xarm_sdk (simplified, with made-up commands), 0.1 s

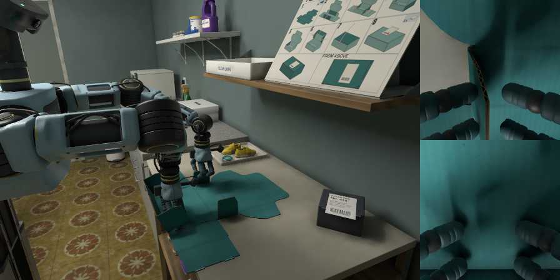R 397 -32 880, -3 1 -100, 1 -100 -1, 40, tips 19 -28 113, 19 28 112, -19 29 113, -19 -29 113. L 556 113 921, -5 0 -100, 2 -100 0, 18, tips 19 17 109, 19 -17 109, -19 -17 109, -19 17 109. Base. Camera 257 -784 1403, 33 88 -33, 93 -37 -4
right.set_servo_cartesian([397.3, -31.6, 880.0, -179.6, 1.6, 0.6])
right.set_gripper_position(307)
right.move_thumb(18.6, -28.4, 112.7)
right.move_index(18.6, 28.1, 112.4)
right.move_middle(-18.6, 29.2, 113.3)
right.move_ring(-18.6, -28.6, 112.8)
left.set_servo_cartesian([556.4, 112.6, 920.6, 179.8, 3.0, 0.9])
left.set_gripper_position(134)
left.move_thumb(18.6, 16.7, 109.2)
left.move_index(18.6, -17.0, 109.2)
left.move_middle(-18.6, -16.8, 109.3)
left.move_ring(-18.6, 16.8, 109.2)
base.move(0.0, 0.0, 0.0)

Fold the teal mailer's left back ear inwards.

right.set_servo_cartesian([397.7, -32.3, 876.2, -179.7, 2.1, 0.7])
right.set_gripper_position(353)
right.move_thumb(18.6, -31.4, 114.7)
right.move_index(18.6, 32.3, 114.5)
right.move_middle(-18.6, 30.4, 113.5)
right.move_ring(-18.6, -28.7, 112.7)
left.set_servo_cartesian([549.8, 132.8, 917.0, 179.9, 10.0, 0.9])
left.set_gripper_position(64)
left.move_thumb(18.5, 11.7, 109.2)
left.move_index(18.6, -12.0, 109.2)
left.move_middle(-18.6, -11.8, 109.3)
left.move_ring(-18.6, 11.8, 109.2)
base.move(0.1, 0.0, 0.0)
